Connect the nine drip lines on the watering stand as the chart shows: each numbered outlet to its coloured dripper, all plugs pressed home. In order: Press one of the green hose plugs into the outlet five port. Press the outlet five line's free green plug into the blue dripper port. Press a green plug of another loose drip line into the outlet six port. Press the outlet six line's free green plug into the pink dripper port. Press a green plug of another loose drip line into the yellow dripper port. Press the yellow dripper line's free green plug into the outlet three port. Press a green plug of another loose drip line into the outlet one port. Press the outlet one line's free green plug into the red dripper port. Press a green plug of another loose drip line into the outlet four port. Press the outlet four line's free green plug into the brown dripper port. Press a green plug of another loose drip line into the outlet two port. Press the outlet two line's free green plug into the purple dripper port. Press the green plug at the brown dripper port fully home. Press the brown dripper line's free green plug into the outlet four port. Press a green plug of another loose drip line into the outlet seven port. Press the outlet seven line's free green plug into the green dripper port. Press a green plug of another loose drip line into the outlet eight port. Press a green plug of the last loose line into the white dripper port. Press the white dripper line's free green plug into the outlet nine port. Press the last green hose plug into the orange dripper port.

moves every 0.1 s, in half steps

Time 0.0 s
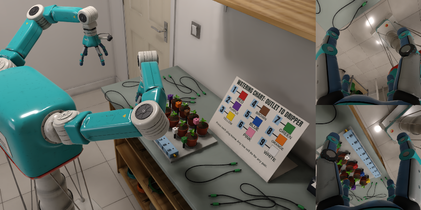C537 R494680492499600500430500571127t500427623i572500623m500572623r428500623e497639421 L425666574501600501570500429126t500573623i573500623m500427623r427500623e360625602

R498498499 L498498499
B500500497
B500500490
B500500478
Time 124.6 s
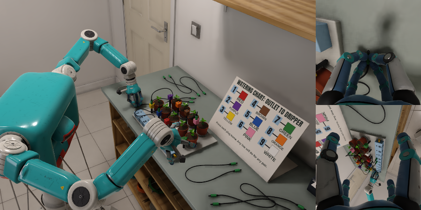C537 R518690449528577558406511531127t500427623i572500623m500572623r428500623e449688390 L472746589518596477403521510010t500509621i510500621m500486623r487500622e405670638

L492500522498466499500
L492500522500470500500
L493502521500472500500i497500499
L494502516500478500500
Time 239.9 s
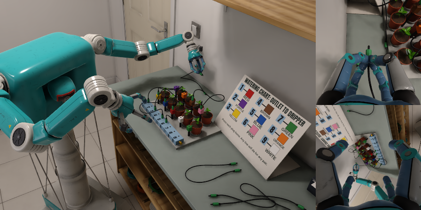C537 R485659452546577544422511562101t500443624i557500623m500557623r443500623e401660424 L563709619530572437459450423001t500506618i505500618m500491621r490500621e478688640

R499456502e499458502 L497456500e500458497
R499452502e499456502 L499452502e501456498
R500452500e499456502 L499452502e501456498
R500454500e499456502 L499452502e501456498
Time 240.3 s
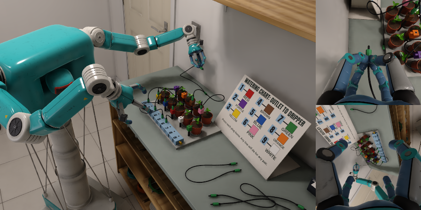C537 R485649452546577544422511562101t500443624i557500623m500557623r443500623e401651425 L563699619530572437459450423001t500506618i505500618m500491621r490500621e478679639

R497456500e499458502 L500454500e501456498
R497454500e499458502 L500454500e501458498
R499458502e500462500 L499458502e500462497
R499458502e500462500 L499458502e500462497
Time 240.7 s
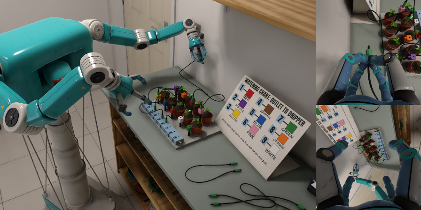C537 R485640452546577544422511562101t500443624i557500623m500557623r443500623e401642425 L563690619530572437459450423001t500506618i505500618m500491621r490500621e478670639

R499462502e499464502 L497462500e500462497
R497468500e497468500 L497468500e499464494
R497480500e498480499 L499480502
hold
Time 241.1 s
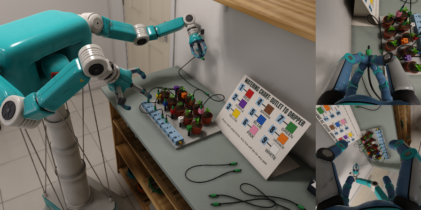C537 R485635452546577544422511562101t500443624i557500623m500557623r443500623e401635425 L563685619530572437459450423001t500506618i505500618m500491621r490500621e478662638

hold
hold
hold
hold
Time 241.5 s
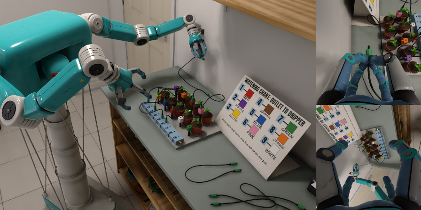C537 R485635452546577544422511562101t500443624i557500623m500557623r443500623e401635425 L563685619530572437459450423001t500506618i505500618m500491621r490500621e478663638

R499514502 L495494496510506488500
R499536502 L492494491522514474500
R497562500 L483498473537524461500
R497576500 L473502454548532451500
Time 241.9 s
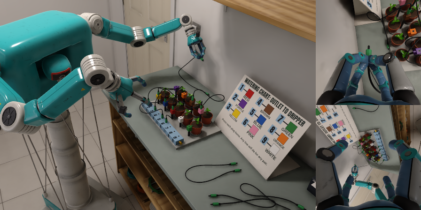C537 R485645452546577544422511562101t500443624i557500623m500557623r443500623e399640425 L562685615539576448441478423001t500505618i505500618m500491621r491500621e473667641

R500588500 L457512436556536451500
R500586500 L442518426558538455500
R499586502 L427524419560538459500
R497586500 L414528416559536463500
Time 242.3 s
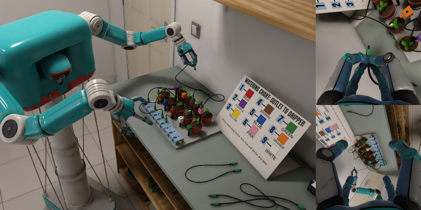C537 R485665452546577544422511562101t500443624i557500623m500557623r443500623e395652425 L549691599553579470423531445001t500505618i505500618m500491621r491500621e461674646

R497586500 L404530421560536469500
R500586500 L399534427560534474500
R500580500 L394538433559532479500
R500568500 L392540442558532483500
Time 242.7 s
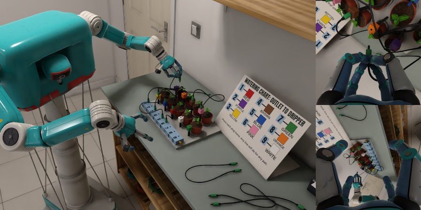C537 R485683452546577544422511562101t500443624i557500623m500557623r443500623e391662427 L527699584563577491423562485001t500505618i505500618m500491621r491500621e455676648

R499552502 L390546451561530486500
R499536502 L391550456564530488500
R498518499 L393558463566530492500
L398566470566528495500
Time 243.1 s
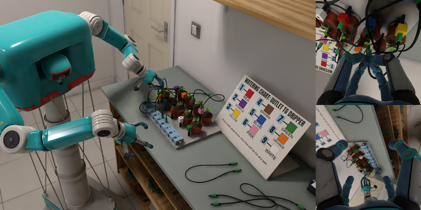C537 R485690452546577545422511562101t500443624i557500623m500557623r443500623e390666428 L504711576569571512430563533001t500505618i505500618m500491621r491500621e458680643

L414570478554522498500
L433570486538516501500
L460562495522508502500
L480550499
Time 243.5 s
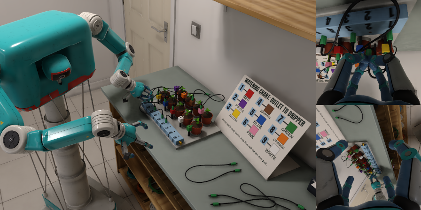C537 R485690452546577544422511562101t500443624i557500623m500557623r443500623e390666428 L493725574571566522434553554001t500505618i505500618m500491621r491500621e456688634

L492530501
L496510499
hold
R499498502
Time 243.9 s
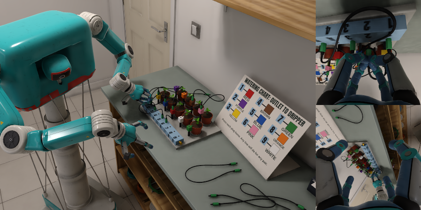C537 R485690452546577544422511562101t500443624i557500623m500557623r443500623e390666428 L492728574571567522434553553001t500505618i505500618m500491621r491500621e455689634

hold
hold
hold
hold
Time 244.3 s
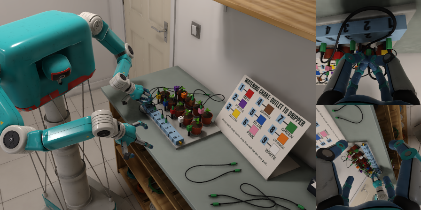C537 R485690452546577544422511562101t500443624i557500623m500557623r443500623e390666428 L492727574571567522434553553001t500505618i505500618m500491621r491500621e455689634

hold
hold
hold
hold
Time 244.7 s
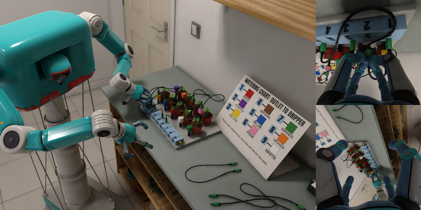C537 R485690452546577544422511562101t500443624i557500623m500557623r443500623e390666428 L492727574571567522434553553001t500505618i505500618m500491621r491500621e455689634

hold
hold
hold
hold
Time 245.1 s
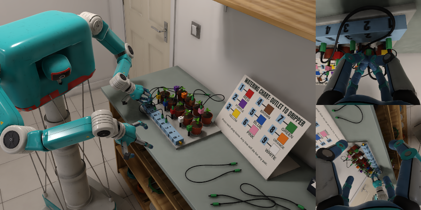C537 R485690452546577544422511562101t500443624i557500623m500557623r443500623e390666428 L492727574571567522434553553001t500505618i505500618m500491621r491500621e455689634

hold
L500506503500500497500
L501516506499500494500
L499516504
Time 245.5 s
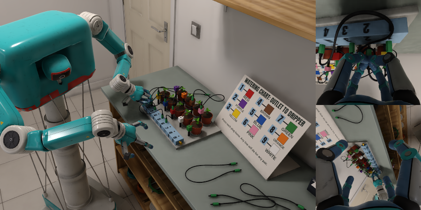C537 R485690452546577544422511562101t500443624i557500623m500557623r443500623e390666428 L493730574573565522435554553001t500505618i505500618m500491621r491500621e454689635

L497512503
L499512502
L499510502
L499508502r525500481
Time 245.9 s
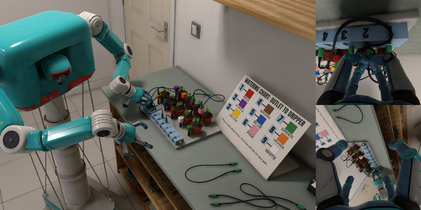C537 R485690452546577544422511562101t500443624i557500623m500557623r443500623e390666428 L492731574573565522435555553001t500505618i505500618m500491621r491500621e453689635

hold
hold
hold
L499508502
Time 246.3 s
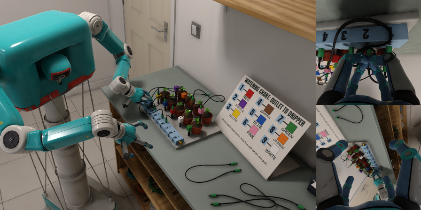C537 R485690452546577544422511562101t500443624i557500623m500557623r443500623e390666428 L493732574573565522435555553001t500505618i505500618m500491621r491500621e453689634

L499514502
L499518502
L499522502
L499524502
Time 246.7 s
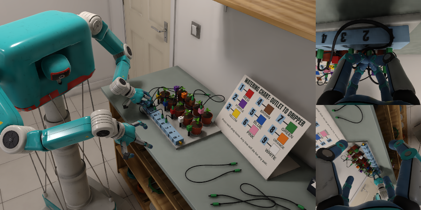C537 R485690452546577544422511562101t500443624i557500623m500557623r443500623e390666428 L493733574574564522436556553001t500506618i505500617m500491621r490500621e453690634

L496524502m500525481e500498500
hold
L494522501
hold
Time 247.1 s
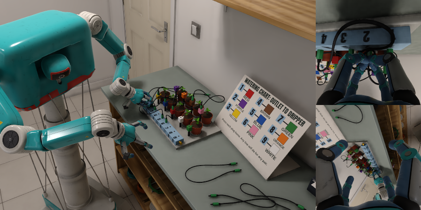C537 R485690452546577544422511562101t500443624i557500623m500557623r443500623e390666428 L493733574574563522436556553001t500506619i505500618m500491621r489500621e453689634

hold
L493524502
L493526502
hold
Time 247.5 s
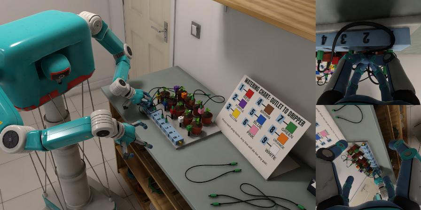C537 R484690452546577544422511562101t500443624i557500623m500557623r443500623e390666428 L493734574574563522437556553001t500506619i505500618m500491621r489500621e453689634

L496524502
hold
hold
L499514502
L499504502
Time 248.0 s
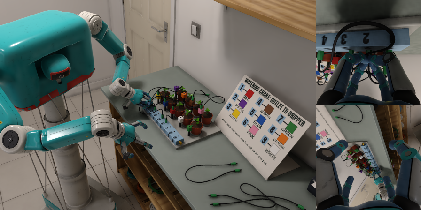C537 R484690452546577544422511562101t500443624i557500623m500557623r443500623e390666428 L493734574574563522436556553001t500506619i505500618m500491621r489500621e453689634

L499498502
L499496502
L500496500
Li481500486
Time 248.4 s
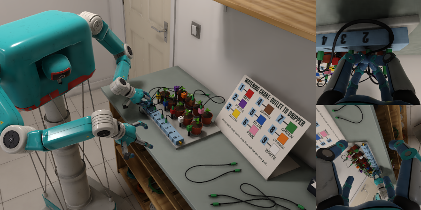C537 R485690452546577544422511562101t500443624i557500623m500557623r443500623e390666428 L493733574573565522435554553001t500506619i505500618m500491621r490500621e453689634

Lt500493496i488500493m500518488r519500488
Lm500517489r518500489
hold
hold
hold
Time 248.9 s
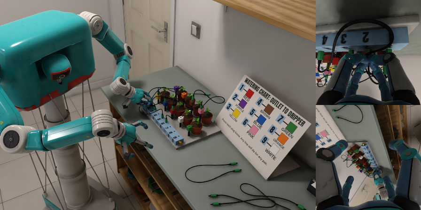C537 R485690452546577544422511562101t500443624i557500623m500557623r443500623e390666428 L493733574573565522435554553002t500506619i505500618m500491621r490500621e453689634

Li487500492m500518488r519500488
Lt500491495
Li486500491m500519487r520500487
Lm500520486r521500486
Lt500490494i485500490
R500488500 Lt500492495i487500492m500518488r519500488
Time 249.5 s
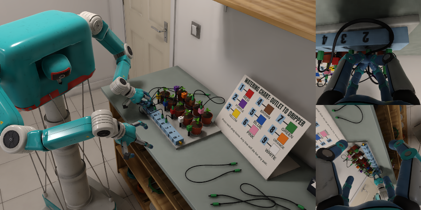C537 R485690452546577544422511562101t500443624i557500623m500557623r443500623e390666428 L493733574573565522435554553001t500506620i505500618m500491621r490500621e453689634

R500472500 Lt500499499i496500498m500509494r510500494
R499454502 L497484497t500509502i508500503m500496500r497500500
R500442503500502500500 L489460494t500512504i513500505m500491502r492500502
R500442503 L497432495506508502500t500511503m500490502r491500502
